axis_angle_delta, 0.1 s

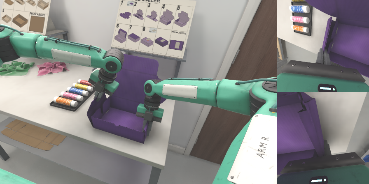R 536 -139 22, -34 0 -94, -1 -100 0, 9. L 551 103 139, 0 41 -91, -1 -91 -41, 3. Base. Camera 108 -194 521, 81 20 -55, 28 -96 7

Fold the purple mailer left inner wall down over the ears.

right position: -0.4 -0.1 -1.4; rotation: -0.09 1.00 0.00 3.9; gripper: 0.8
left position: 0.2 -1.8 0.1; rotation: 0.99 -0.17 0.00 3.0; gripper: 0.1
base: 0.0 0.0 0.0
